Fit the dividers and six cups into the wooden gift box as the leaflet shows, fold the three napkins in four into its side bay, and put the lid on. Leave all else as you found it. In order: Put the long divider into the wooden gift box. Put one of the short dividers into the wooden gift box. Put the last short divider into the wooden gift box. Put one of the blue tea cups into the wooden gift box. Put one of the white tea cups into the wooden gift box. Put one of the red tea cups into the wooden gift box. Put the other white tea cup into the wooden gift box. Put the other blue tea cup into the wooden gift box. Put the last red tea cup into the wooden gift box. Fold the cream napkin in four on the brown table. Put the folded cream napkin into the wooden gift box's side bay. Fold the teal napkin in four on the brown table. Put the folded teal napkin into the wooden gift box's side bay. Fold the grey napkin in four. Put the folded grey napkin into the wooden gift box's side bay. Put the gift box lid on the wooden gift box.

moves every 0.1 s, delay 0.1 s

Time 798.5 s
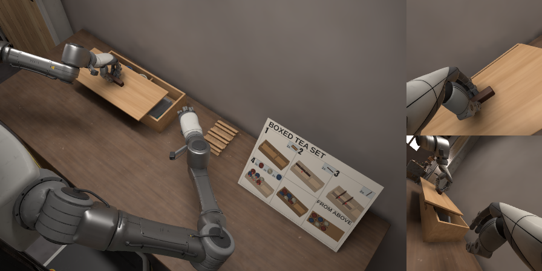C556 R471787456488581557484441579030t515528634i525574635m506574635r489574632e494748323 L398787516503600500437502422012t517462633i524434635m507433634r489434632e294720490

L525502506t501468485
L523501506t501468485e526504505
L519501505t501468485
L514500504t501468485
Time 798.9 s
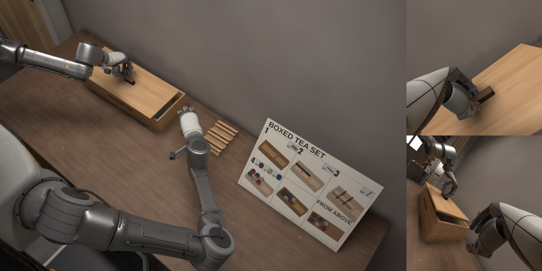C556 R471787456488581557484441579030t515528634i525574635m506574635r489574632e494748323 L409789519503600500437502422012t517462633i524434635m507433634r489434632e304722491

L508500502t501468485
L503498500t501468485
R499499499 L500498499500499500500t501468485
Lt501468485
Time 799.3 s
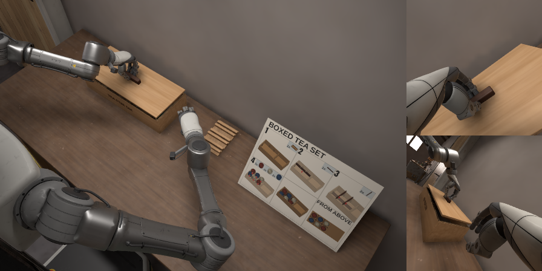C556 R471787456488581557484441579030t515528634i525574635m506574635r489574632e494748323 L412790520503600501437502422012t517462633i524434635m507433634r489434632e307723492

Lt501468485m499510495
Lt501468485
Lt501468485
Lt501468485
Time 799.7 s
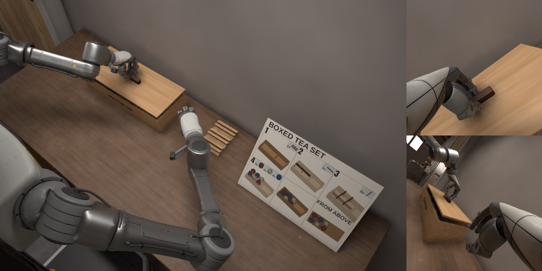C556 R471788456488581557484441579030t515528634i525574635m506574635r489574632e494749323 L412790520503600500438502422012t517462633i524434635m506434634r489434632e307723492

Lt501468485
Lt501468485
Lt500468485
Lt500468485
Lt500468485
Lt500468485
L499499499t500468485
L499500500t500468485
L500501500500501500500t500468485
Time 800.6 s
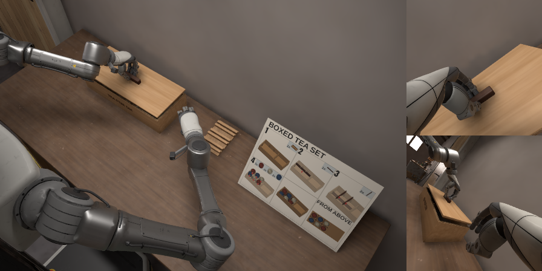C556 R471787456488581557484441579030t515528634i525574635m506574635r489574632e494749323 L412790521503600500438502422012t517462633i524434635m506434634r489434632e307723491

L500502500t500468485
L499502500t500468485
L499501500t500468485
L499500499t500468485
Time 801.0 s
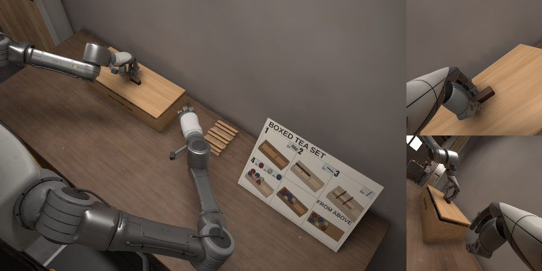C556 R471788456488581557484441579030t515528634i525574635m506574635r489574632e494749323 L412792521503600500437502423012t517462633i524434635m506434634r489434632e307724491

L499500499t500468485
Lt500468485
Lt500468485
Lt500468485
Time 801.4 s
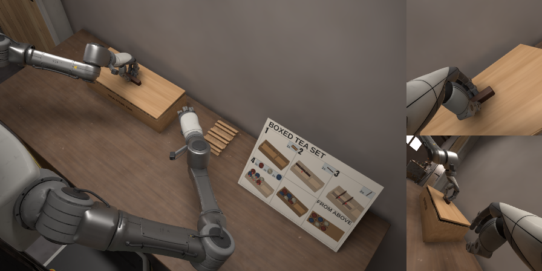C556 R471788456488581557484441579030t515528634i525574635m506574635r489574632e494749323 L412792521503600500437502422012t517462633i524434635m506434634r489434632e307724491

Lt500468485
Lt500468485
L500497499499501500500t500468485
Lt500468485
Lt500468485
Lt500468485
Lt500468485
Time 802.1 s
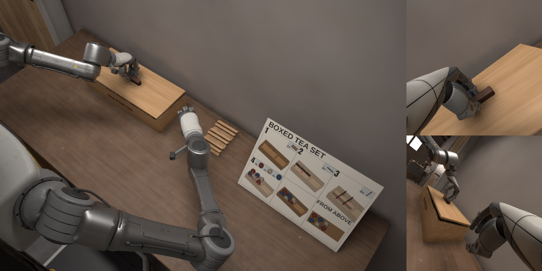C556 R471788456488581557484441579030t515528634i525574635m506574635r489574632e494749323 L412792521503600499436501423012t517462633i524434635m506434634r489434632e307724491

L499498499t499468485
L499499499501499499500t499468485
L499500499t499468485
L499501498t499468485
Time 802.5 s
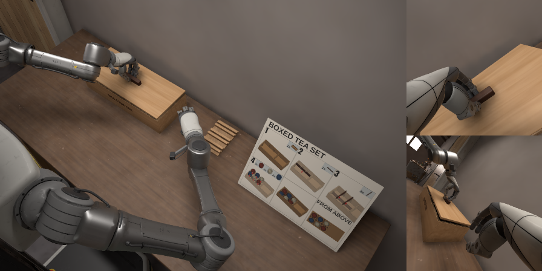C556 R471787456488581557484441579030t515528634i525574635m506574635r489574632e494749323 L412793521504600500437502422012t517462633i524434635m506434634r489434632e307725491

Lt499468485i498520492
L500500499t499468485
L500500499t499468485
L499501499t499468485
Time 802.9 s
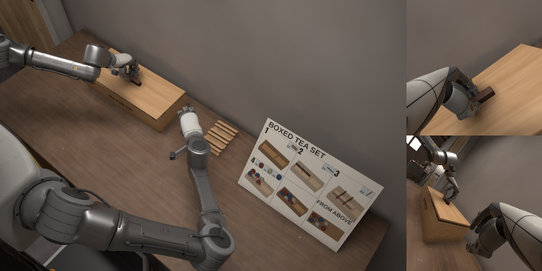C556 R471788456488581557484441579030t515528634i525574635m506574635r489574632e494749323 L412794521503600500437502422012t517462633i525434635m506434634r489434632e307725491

L499500499t499468485m500509496
L499500499t499468485
L500500499t499468485
L500500499t499468485r500505499
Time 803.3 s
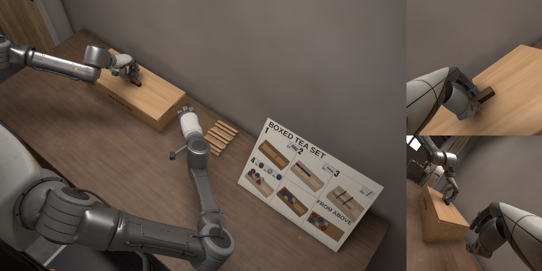C556 R471787456488581557484441579030t515528634i525574635m506574635r489574632e494748323 L412795521503600500437502422012t517462633i526434635m507434634r489434631e307726491

Lt499468484
L499499499t499468484
Lt499468484r500506498
Lt499468484
Lt499468485i496520491
Lt499468485
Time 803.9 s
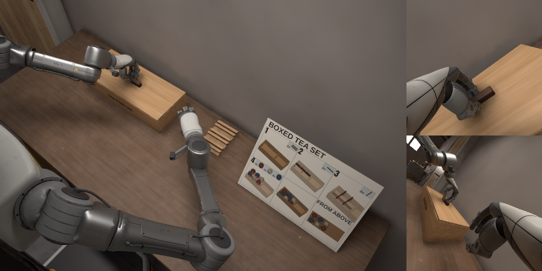C556 R471787456488581557484441579030t515528634i525574635m506574635r489574632e494749323 L412795521503600500437502422012t517462633i525434635m507434634r489434632e307726491

Lt499468485
Lt499468485
R499499499 Lt499468485
Lt499468485i500520492
L499499499500500500500t499468485
Lt499468485
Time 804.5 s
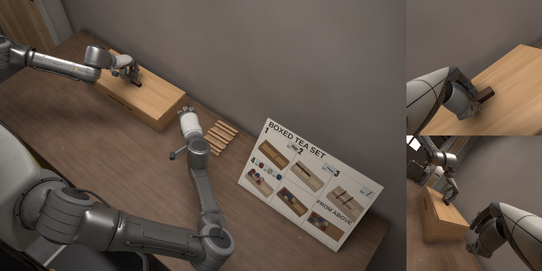C556 R471788456488581557484441579030t515528634i525574635m506574635r489574632e494749323 L412795521503600500437502423012t517462633i524434634m507434634r489434632e307726491

Lt499468485
L500500499t499468485
L500501499t499468485
L499502499t499468484
L499503499t499468485
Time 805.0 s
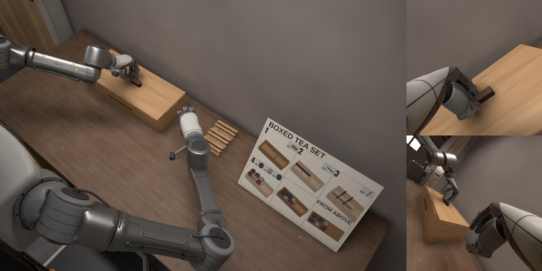C556 R471787456488581557484441579030t515528634i525574635m506574635r489574632e494749323 L412795521504600500437502423012t517462633i525434634m507434634r489434632e307726490

L500504499t499468485
Lt499468484
L499505499t499468484
Lt499468484
Lt499468485
Lt499468485
Lt499468485
